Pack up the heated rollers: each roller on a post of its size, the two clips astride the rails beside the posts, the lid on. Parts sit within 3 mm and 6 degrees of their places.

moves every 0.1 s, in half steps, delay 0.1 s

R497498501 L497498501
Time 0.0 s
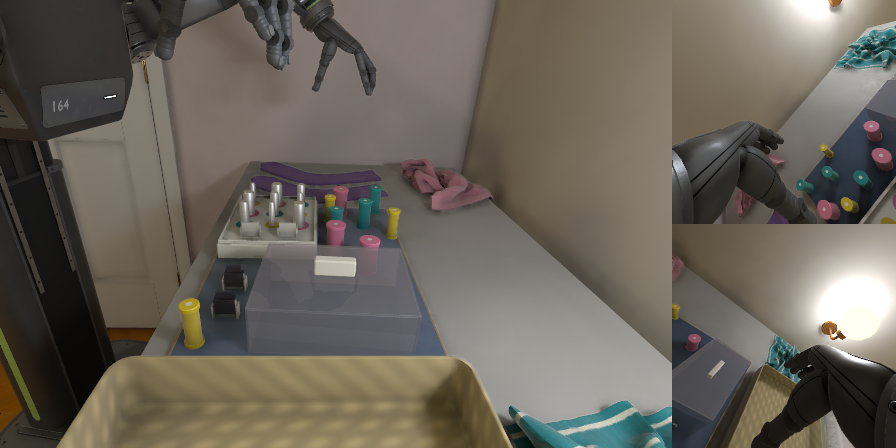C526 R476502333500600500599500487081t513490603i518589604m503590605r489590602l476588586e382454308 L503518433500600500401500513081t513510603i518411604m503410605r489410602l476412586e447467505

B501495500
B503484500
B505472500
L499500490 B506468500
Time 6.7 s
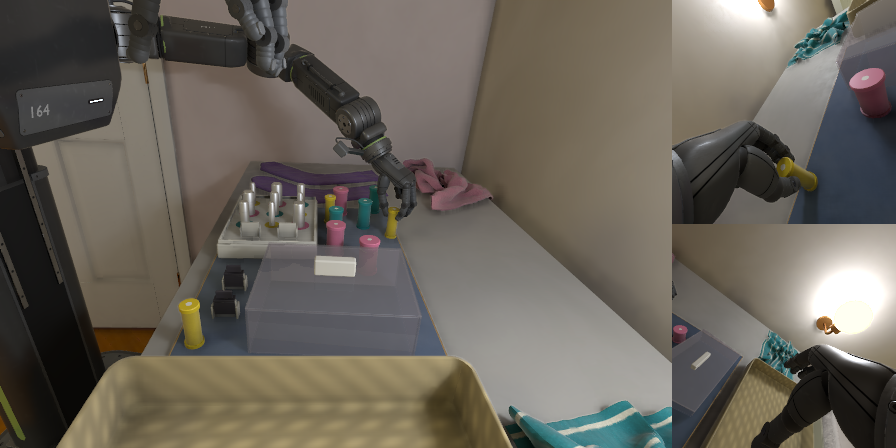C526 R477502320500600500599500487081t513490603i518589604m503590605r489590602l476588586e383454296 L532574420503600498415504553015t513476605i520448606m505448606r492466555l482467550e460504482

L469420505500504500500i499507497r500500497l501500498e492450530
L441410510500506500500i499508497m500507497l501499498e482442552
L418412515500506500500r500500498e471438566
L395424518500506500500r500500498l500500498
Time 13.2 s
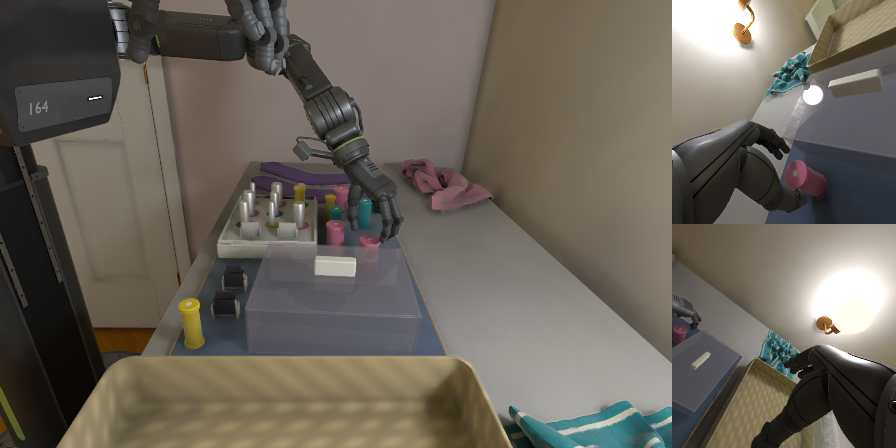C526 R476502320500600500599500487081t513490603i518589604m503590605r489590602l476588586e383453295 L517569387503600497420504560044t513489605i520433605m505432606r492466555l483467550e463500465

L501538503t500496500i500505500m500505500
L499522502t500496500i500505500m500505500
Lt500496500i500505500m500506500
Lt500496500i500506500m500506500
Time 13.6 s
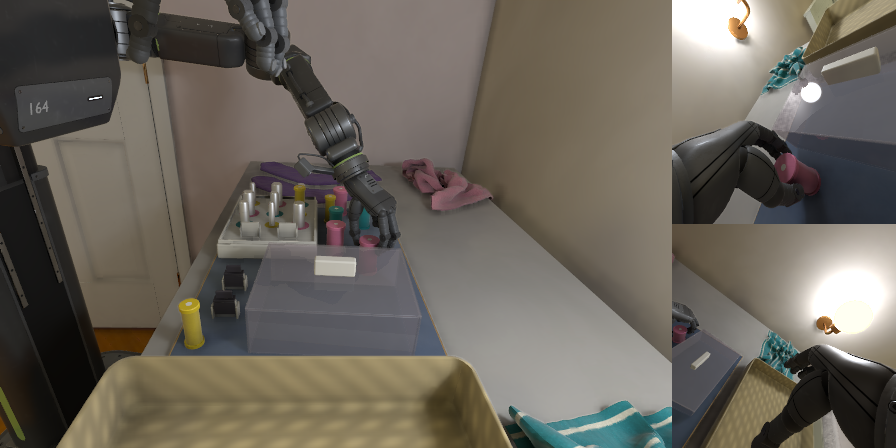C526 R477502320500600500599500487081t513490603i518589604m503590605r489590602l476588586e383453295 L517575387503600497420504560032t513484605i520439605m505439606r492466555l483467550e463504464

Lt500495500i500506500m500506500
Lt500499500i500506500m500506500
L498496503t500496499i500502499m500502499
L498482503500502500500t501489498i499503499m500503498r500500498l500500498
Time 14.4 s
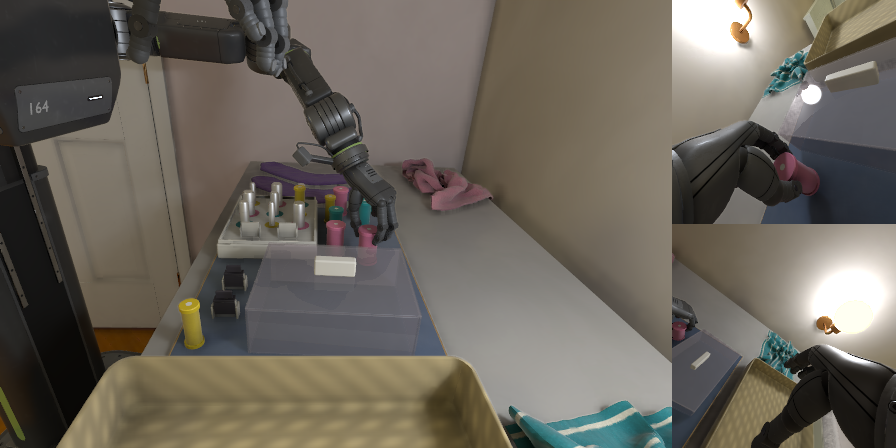C526 R477502320500600500599500487081t513490603i518589604m503590605r489590602l476588586e383453295 L516569388503600497421504561025t513481605i520443605m505443605r492466553l482467548e463502465

L430400561500506500500r500500498l500500498e482434591
L412414576500506500500r500500498l500500498e472438604
L400428585502506501500
L392448590501508503500t502484496r499500498l500500498
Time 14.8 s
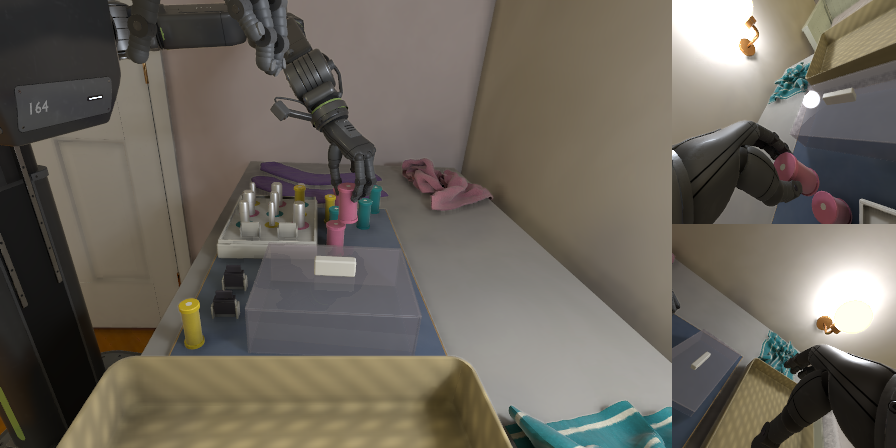C526 R476502320500600500599500487081t513490603i518589604m503590605r489590602l476588586e383453295 L507555395504600497423505563025t513481605i520444606m506444605r492466551l483467546e460491479

L392468590
L406498579501506503500
L425522563r500499498l500499499
L451530541502504501500
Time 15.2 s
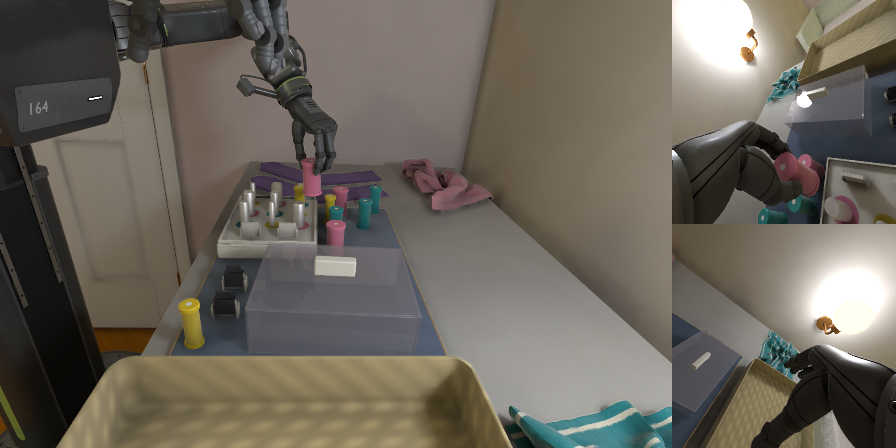C526 R476502320500600500599500487081t513490603i518589604m503590605r489590602l476588586e383453295 L489549410504600497425505566025t513481605i520444606m506444605r491466549l482467544e453487496

L472528521
L488518509
hold
L496502502499500502500
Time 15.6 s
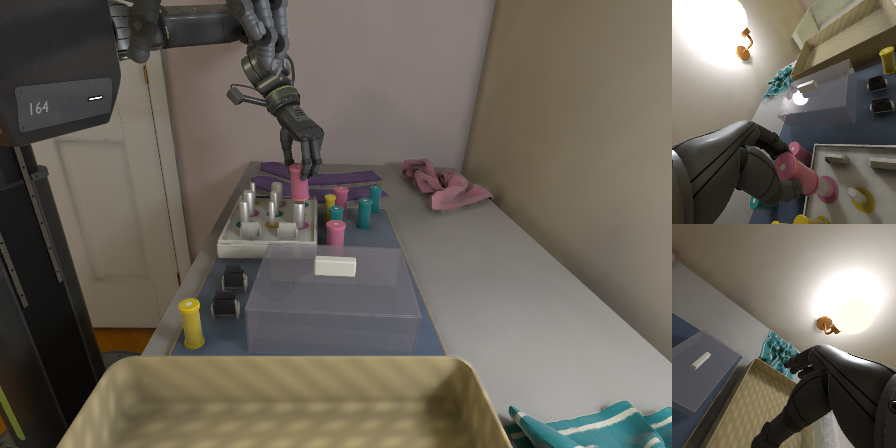C526 R477502320500600500599500487081t513490603i518589604m503590605r489590602l476588586e383453296 L485553414503600498426504567025t513481605i520444606m506444605r492465547l482466543e450489502

Le500496500
hold
hold
hold
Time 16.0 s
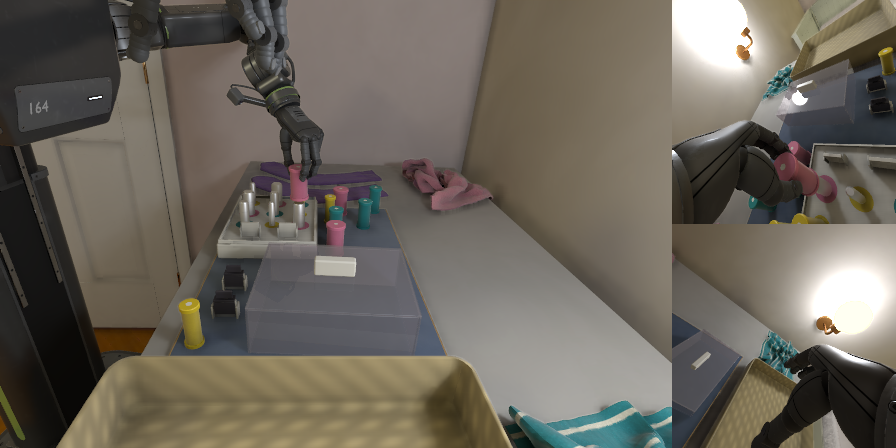C526 R476502320500600500599500487081t513490603i518589604m503590605r489590602l476588586e383453296 L485553414503600497426504567025t513481605i520444606m506444605r492465547l482466543e450489502

L500504500498500503500
L501510498494500506500
L501520498494500506500
L500528500
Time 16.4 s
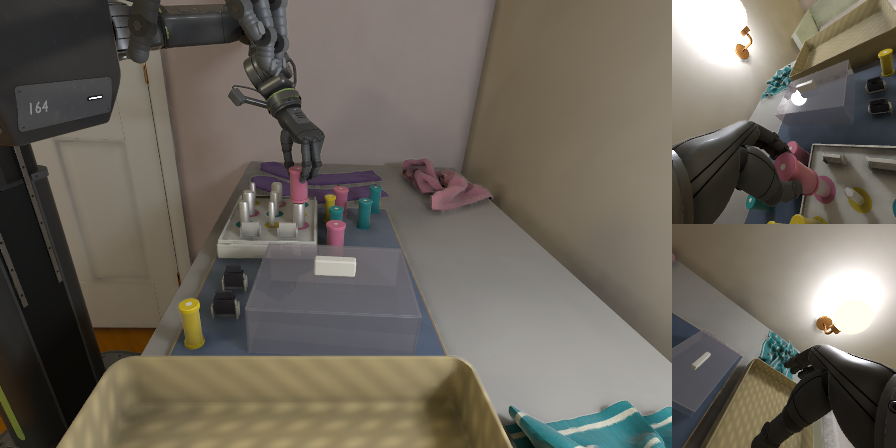C526 R476502320500600500599500487081t513490603i518589604m503590605r489590602l476588586e383453295 L485554414501600496426503567024t513481605i520444606m506444605r492465547l482466543e450490502

L499540502
L497550501
L497552501e508526491
L497548501
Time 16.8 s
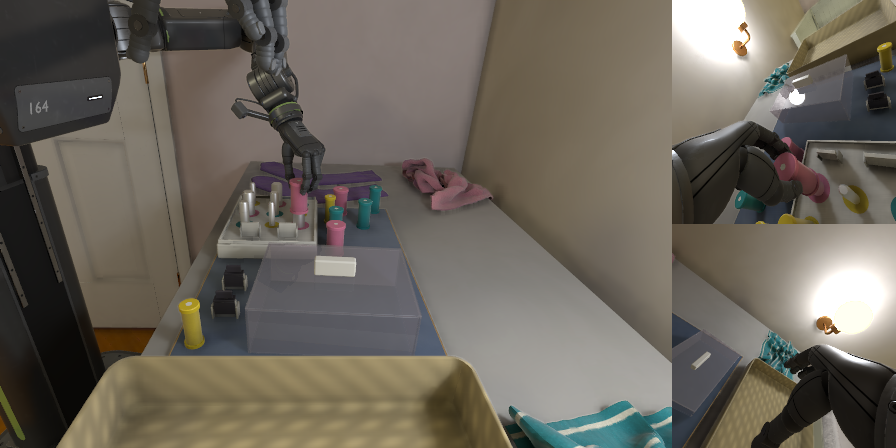C526 R476502320500600500599500487081t513490603i518589604m503590605r489590602l476588586e383453295 L485560414500600495426503567024t513481605i520444606m506444605r492465547l482466543e451493502

L499536502
L497524501
L497514501
hold
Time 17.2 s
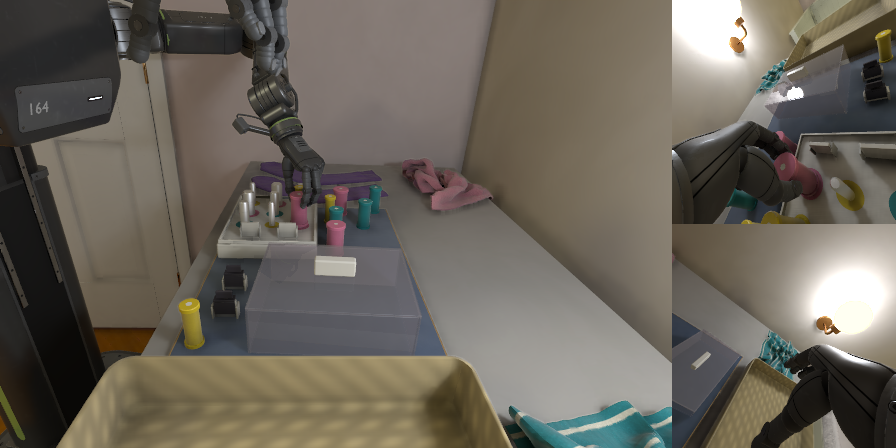C526 R476502320500600500599500487081t513490603i518589604m503590605r489590602l476588586e383453296 L485567414500600495426503567024t513481605i520444606m506444605r492465547l482466543e452497500

hold
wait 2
Lt501492498i499505499m500504499r500499500
L499500502t501500500i500501500m500501500r500500499
Lt500501500i500499500m500499500r500501500
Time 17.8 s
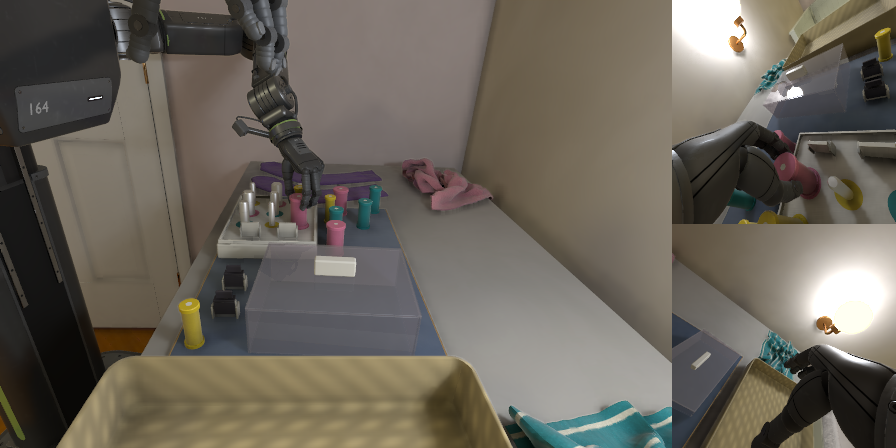C526 R476502320500600500599500487081t513490603i518589604m503590605r489590602l476588586e383453296 L485568413500600495426503567025t513481605i520444606m506444605r492465547l482466543e452497500

Lt500501500i500498500m500498500r500501500
Lt500501500i500497500m500497500
Lt500502500i500497500m500497500
L497496501t500507500i500491500m500492500r500500502l500500502
L497490501t500505500m500492500r500500504l500501503
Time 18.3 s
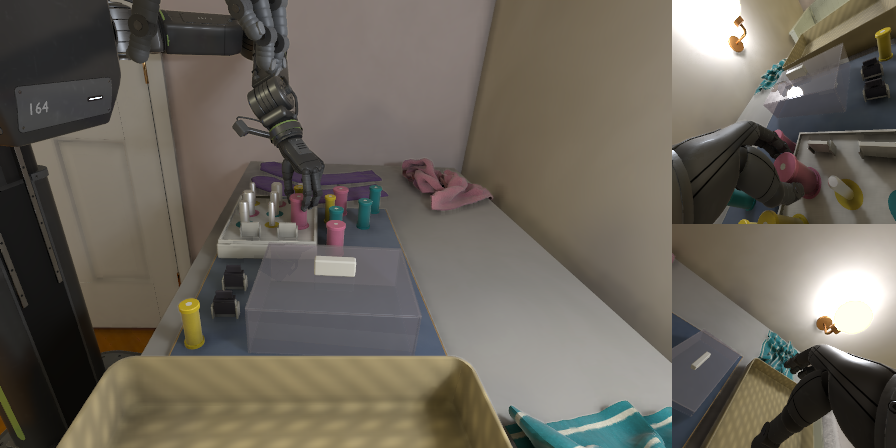C526 R476502320500600500599500487081t513490603i518589604m503590605r489590602l476588586e383453296 L485568414500600495426503567032t513484605i520440606m506440605r492466548l482466543e452498500

L497476501
L501464503l500501504
L519456511500502500500r500500502
L544456523501504498500l501500503
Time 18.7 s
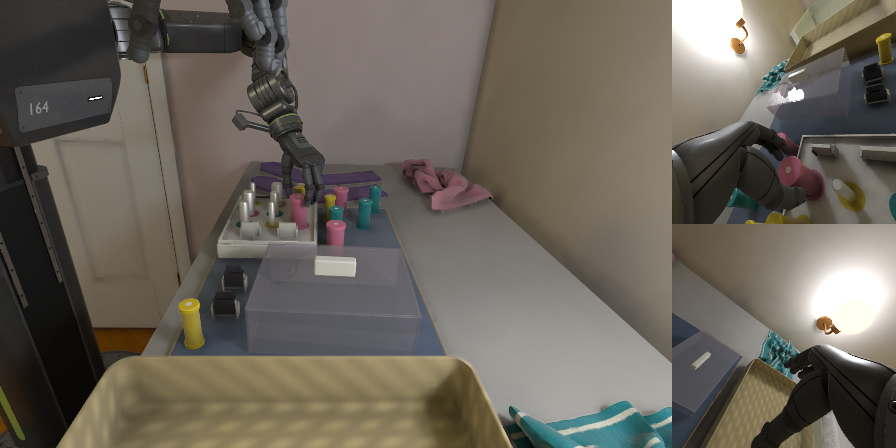C526 R476502320500600500599500487081t513490603i518589604m503590605r489590602l476588586e383453296 L485564414500600495426503567044t513489605i520433606m506433605r492466551l482468548e452496501

L578468541502506497500t499500500r500500502
L604486556502508497500r500500502
L623506564502508497500e506492490
L626518566503508495500r500500502e509502484
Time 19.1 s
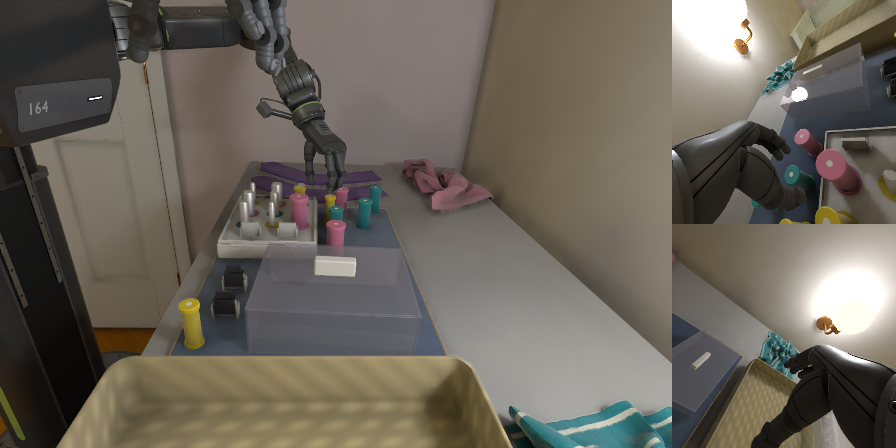C526 R476502320500600500599500487081t513490603i518589604m503590605r489590602l476588586e383453296 L495560419500600496428503569044t513489605i520432606m506432605r492466554l482467550e450492502

L612530558503508495500e515520478
L589536549503506495500e513532482
L560532532e512532484
L531528518e510526487
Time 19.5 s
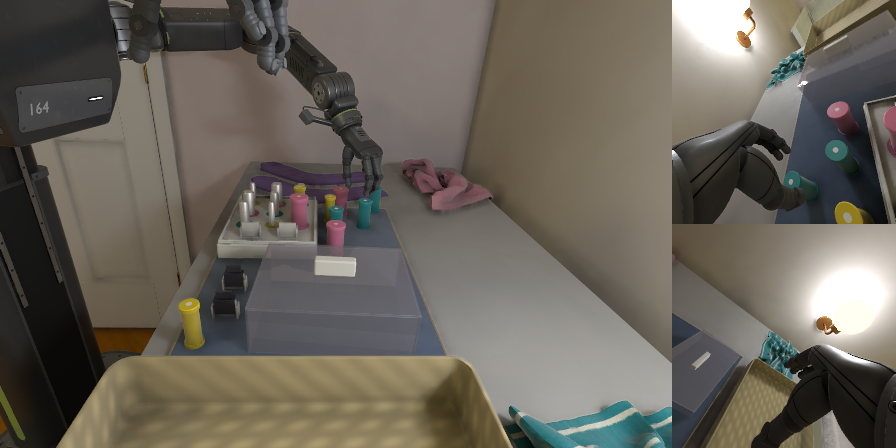C526 R477502320500600500599500487081t513490603i518589604m503590605r489590602l476588586e383453296 L515565429502600497432503573044t512489605i520432606m506432605r492466556l482467550e452493500

L513516510499502497500e504514493
L502508504e502506497
Le502502497
hold
